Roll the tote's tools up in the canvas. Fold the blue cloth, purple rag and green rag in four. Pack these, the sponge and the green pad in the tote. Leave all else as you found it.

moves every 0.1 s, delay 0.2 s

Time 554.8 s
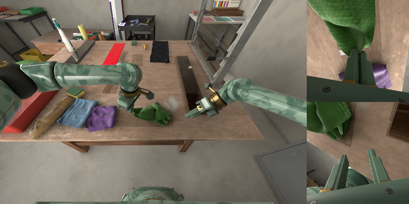C550 R548606317441580500574555540034e631555265 L476607323485599500462494408003e417539299 E500550

R496493501509487494500 L476500496502487504500
R496493501508487494500 L477500497502487505500
R497494500507489495500 L481500497502490504500
R498496500505492496500 L486499498501493503500
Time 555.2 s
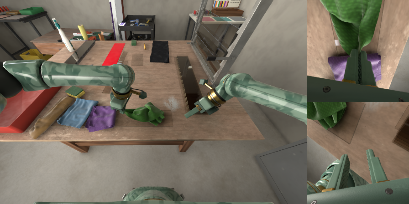C550 R547604317448585499568542560030e629554269 L466606322478598501480496402003e412536296 E500550

R498498500503496498500 L492499498
R499499500 L497499499500498501500
hold
hold
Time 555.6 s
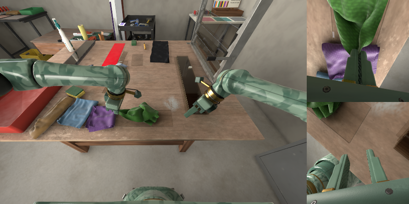C550 R546602317453588500563533571030e628553271 L460606321474597500491497400003e409534295 E500550

R500498499 L504496501501500499500
R500497500 L509491502
R500496501 L514484504502501498500
R500495502 L517480506503501498500
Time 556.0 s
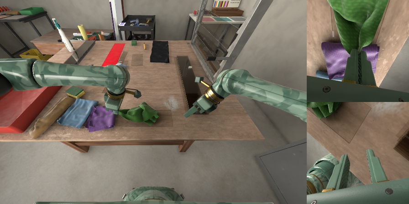C550 R546602317453588500562533571030e628553271 L460606321474597500492498400003e409534295 E500550

R500495502 L519478506503500497500
R500495502 L520478505502500497500
R500494503 L520478505502500497500
R500493503 L519478506503501497500
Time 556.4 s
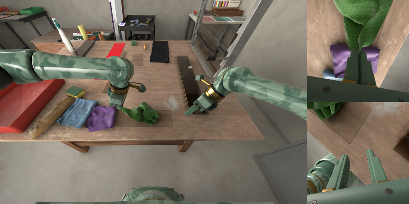C550 R546600318453588500562533571030e628552272 L467598323477597504491501400003e413530297 E500550

R500493503 L518478506503501497500
R500493503 L518477505503501497500
R500493504503497502500 L517476505503500498500
R500493504505494504500 L515475506503500499500
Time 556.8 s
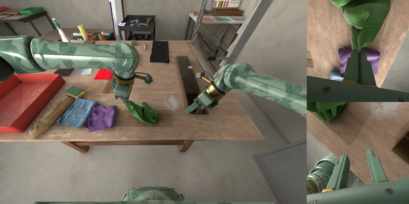C550 R546598319453588500563533571030e627551272 L474589326481598507490505401003e418525298 E500550

R500492505506493505500 L513474506503500500500
R500492505507492505503 L512474506503501500500
R500492506508492506500 L511474506504501500500
R500491506508492506500 L511473506504500500500
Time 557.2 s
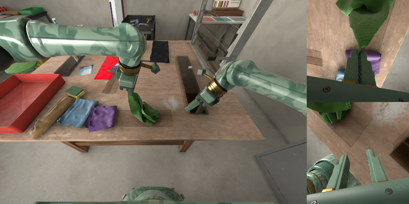C550 R546594322448586502555531578031e628552271 L481578329483598512489510401003e424516298 E500550

R500490506507492506500 L511473506503500500500
R499491505507492506500 L511473506503501500500
R499491506508492506500 L510473506503501500500
R499490505508491506503 L510472505504500500500
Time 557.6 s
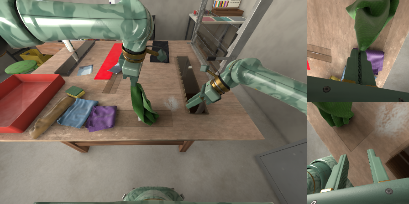C550 R546591324441581504542526587033e629553270 L486567332483597516489514402003e429510298 E500550

R499489506508492506500 L508472505504500500500
R499489506508493507500 L506472504
R498489507508494507500 L504471504502501501500
R498488507508494507500 L503471503503501501500
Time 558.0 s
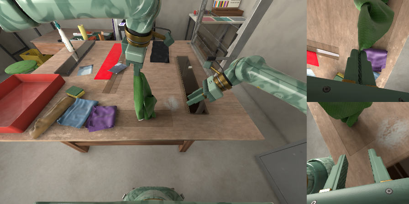C550 R546587327435575506531520593036e629554269 L490557334483596521488519402003e432505296 E500550

R498487507508495507500 L502471502
R498488507508495507503 L500470502502500501500
R497488507509495507500 L500470502502500502500e507487493
R497488506509495508500 L500471501502500502500
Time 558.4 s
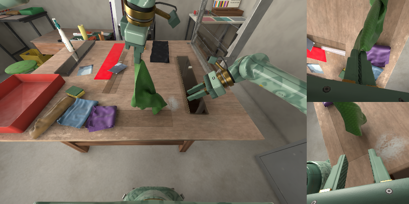C550 R545583330427568508521512597036e629555268 L491545335483596524487521403003e435499293 E500550

R497487506508495508500 L500471501502500501500
R498487506508495507500 L500471502503500501500
R498490505507496505500 L500476501
R499493504505498504500 L499483501
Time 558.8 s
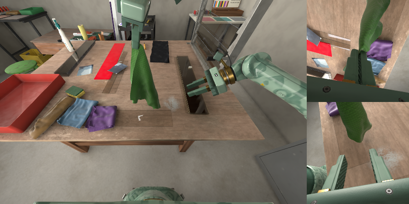C550 R544578333419558510513501599039e628558268 L491533336481595526486523404003e438493290 E500550

R499495502503499503500 L499491500501501500500
hold
R499500500500500500500 L500499499
R500500499
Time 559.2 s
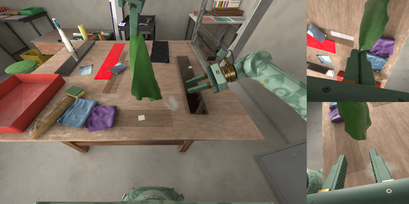C550 R544574334416553511509494599039e628559268 L491526337480594528486525404003e440489288 E500550

hold
hold
hold
hold
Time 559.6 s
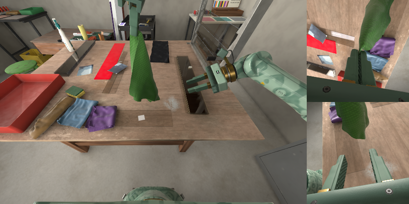C550 R544574334416553511509494599039e628559268 L491525337480594528485526404003e440489288 E500550

hold
hold
hold
hold
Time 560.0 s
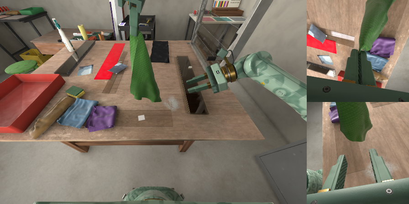C550 R544575334416553511509494599039e628559268 L491525337480594528485526404003e440489288 E500550

hold
hold
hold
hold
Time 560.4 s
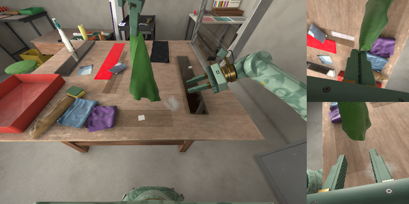C550 R544575334416553511509494599039e628559268 L491525337480594528485526404003e440489288 E500550

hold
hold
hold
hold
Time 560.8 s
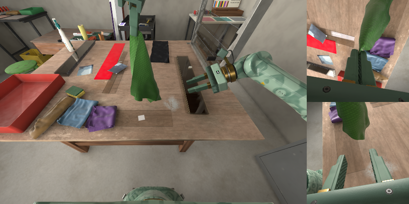C550 R544575334416553511509494599039e628559268 L491525337480594528485526404003e440489288 E500550

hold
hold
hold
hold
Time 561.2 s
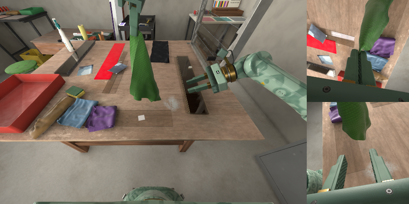C550 R544575334416553511509494599039e628559268 L491525337480594528485526404003e440489288 E500550

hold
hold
L500499500500496499500
L500500501501492497500
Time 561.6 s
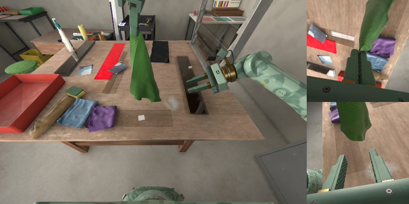C550 R544575334416553511509494599039e628559268 L491525337480594528485526404003e440489288 E500550

L500500501502487496500
L500500501503484495500
L501499501503482494500
L501500501502482493500
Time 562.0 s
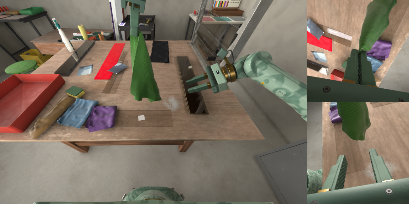C550 R544575334416553511509494599039e628559268 L491526337480594527500527404003e440489288 E500550

L500500501502482493500
L500500501502481493500
L500500501503481494500
L501500501503482494500
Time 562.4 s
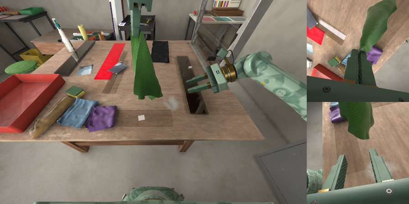C550 R544575334416553511509494599039e628559268 L491526338482595525527529408003e441487286 E500550

L501500501503482494500
L500500501502482493500
L500500501502482493500
L500500502502482494500
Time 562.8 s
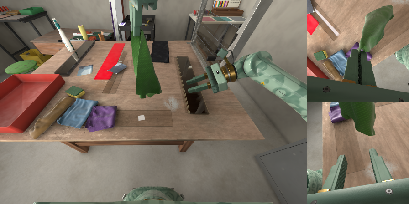C550 R544575334416553511509494599039e628559268 L492526339484596524553529420003e442485285 E500550

L501500502503482494500
L501500501503482494500
L501499501503482493500
L500499501502482493500e498503503
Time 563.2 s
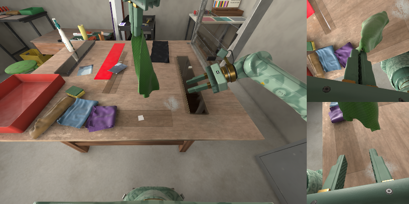C550 R544575334416553511509494599039e628559268 L492526340487596524574526438003e442484284 E500550

L500500502502482494500
L500501502502482494500
R500499500 L501500501502481494500e499502502
L501499500501481494500
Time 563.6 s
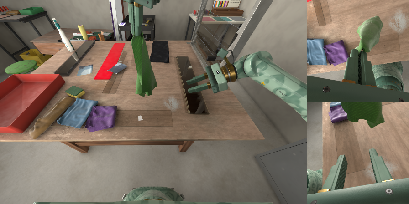C550 R544574334416553511509494599039e628559268 L492526341489597523590520461003e442484284 E500550

L500500501501482494500e500503503
L500499502501482495500e500504503
L500499501501481495500
L501499501501481494500e500502503
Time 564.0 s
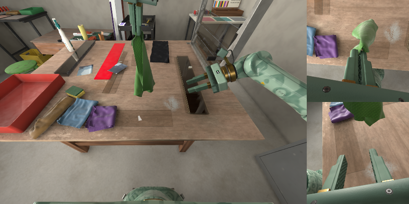C550 R544574334416553511509494599039e628559268 L492526342491597522599512490003e442485285 E500550

L501499501501482494500
L500500501501482494500e500502503
L500500501501481494500
L501499501501481494500e499504503
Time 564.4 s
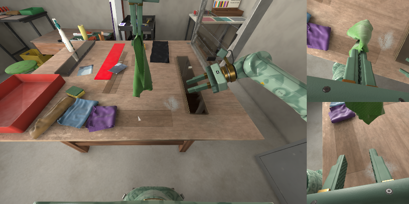C550 R544575335416553511509494599039e628559268 L493527342493597521599505513003e442486285 E500550

L501498501501482494500
L500500501500482495500
L500500501500481494500e499502502
L501499501501481494500
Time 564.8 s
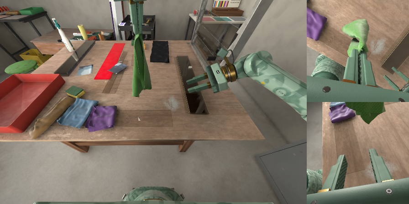C550 R544574334416553511509494599039e628559268 L493526343495598520592496539003e442486286 E500550

L500499502501482494500
L500499502501482495500e499502502
L501499502501481495500
L501500501501482495500e498502502
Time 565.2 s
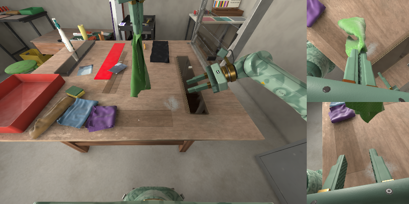C550 R544574334416553511509494599039e628559268 L493526344498598520578489562003e441486286 E500550

L500500500501485495500
L500500500500489496500
L500499500500494498500
hold
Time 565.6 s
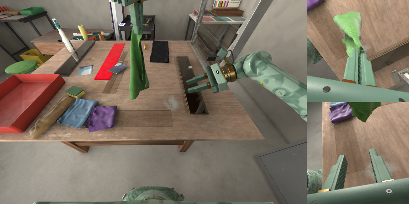C550 R544575335416553511509494599039e628559268 L493527345500598520558484579003e441487287 E500550

hold
hold
hold
hold
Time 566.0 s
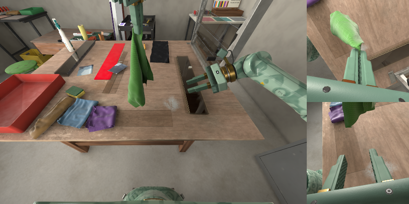C550 R544575335416553511509494599039e628559268 L494527345500598520557483580003e441487287 E500550

hold
hold
hold
hold
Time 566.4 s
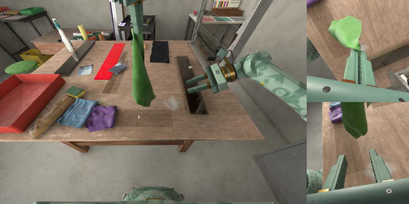C550 R544575335416553511509494599039e628559268 L494527345500598520557483580003e441487287 E500550

hold
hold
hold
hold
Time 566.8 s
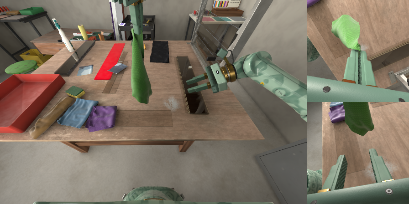C550 R544575335416553511509494599039e628559268 L494527345500598520557483580003e441487287 E500550

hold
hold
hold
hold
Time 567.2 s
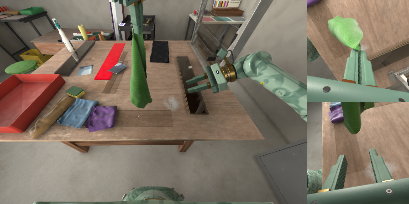C550 R544575335416553511509494599039e628559268 L494527345500598520557483580003e441487287 E500550

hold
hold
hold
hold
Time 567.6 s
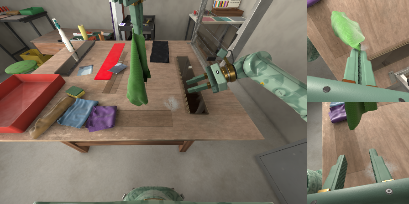C550 R544575335416553511509494599039e628559268 L494527345500598520557483580003e441487287 E500550

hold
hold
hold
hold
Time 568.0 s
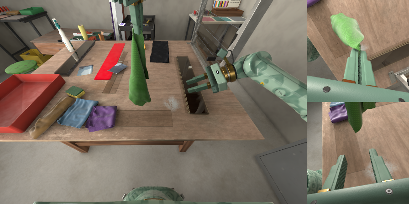C550 R544575335416553511509494599039e628559268 L494527345500598520557483580003e441487287 E500550

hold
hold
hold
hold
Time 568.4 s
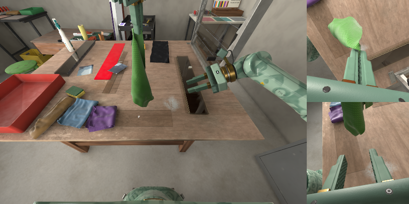C550 R544575335416553511509494599039e628559268 L494527345500598520557483580003e441487287 E500550

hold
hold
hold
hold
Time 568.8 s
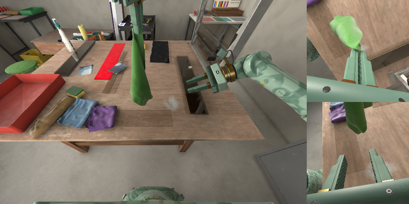C550 R544575335416553511509494599039e628559268 L494527345500598520557483580003e441487287 E500550

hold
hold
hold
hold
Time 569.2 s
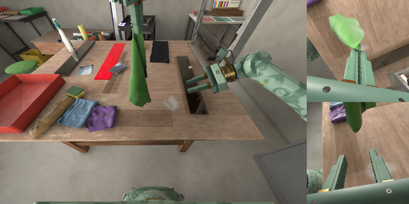C550 R544575335416553511509494599039e628559268 L494527345500598520557483580003e441487287 E500550

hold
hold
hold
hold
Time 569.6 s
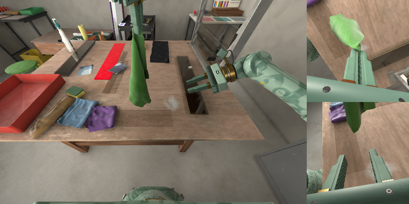C550 R544575335416553511509494599039e628559268 L494527345500598520557483580003e441487287 E500550

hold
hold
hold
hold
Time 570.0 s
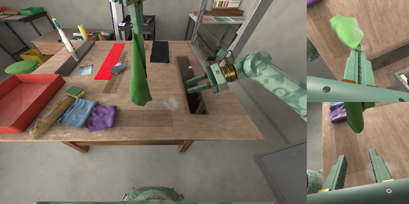C550 R544575335416553511509494599039e628559268 L494527345500598520557483580003e441487287 E500550

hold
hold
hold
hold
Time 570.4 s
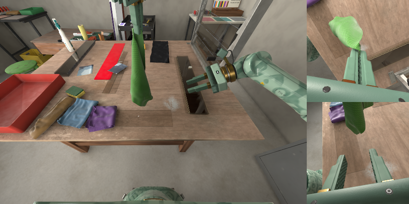C550 R544575335416553511509494599039e628559268 L494527345500598520557483580003e441487287 E500550

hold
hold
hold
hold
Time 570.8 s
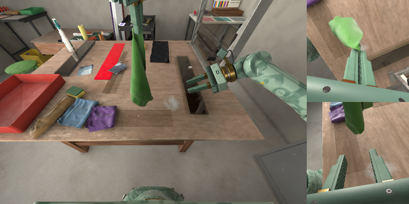C550 R544575335416553511509494599039e628559268 L494527345500598520557483580003e441487287 E500550

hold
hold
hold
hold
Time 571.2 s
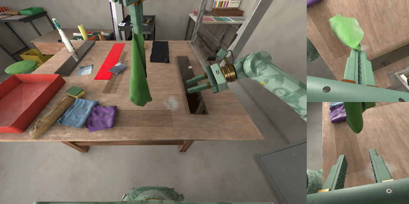C550 R544575335416553511509494599039e628559268 L494527345500598520557483580003e441487287 E500550

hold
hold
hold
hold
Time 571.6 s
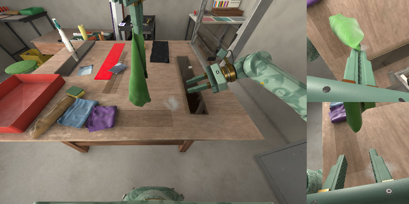C550 R544575335416553511509494599039e628559268 L494527345500598520557483580003e441487287 E500550

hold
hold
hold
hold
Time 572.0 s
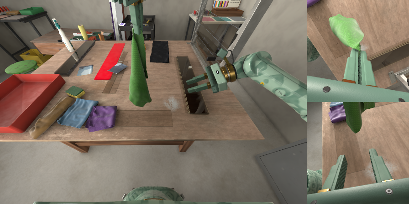C550 R544575335416553511509494599039e628559268 L494527345500598520557483580003e441487287 E500550

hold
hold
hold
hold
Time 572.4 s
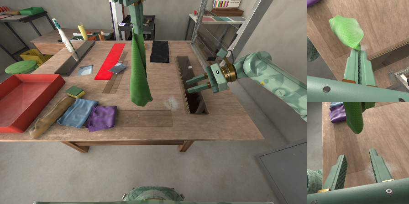C550 R544575335416553511509494599039e628559268 L494527345500598520557483580003e441487287 E500550

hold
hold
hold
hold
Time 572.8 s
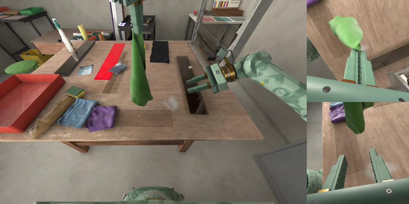C550 R544575335416553511509494599039e628559268 L494527345500598520557483580003e441487287 E500550

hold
R495499503500501502500
R489498508500502504497
R482498514500503506500
R478497517500504507496
R475497519500504508500e485508515
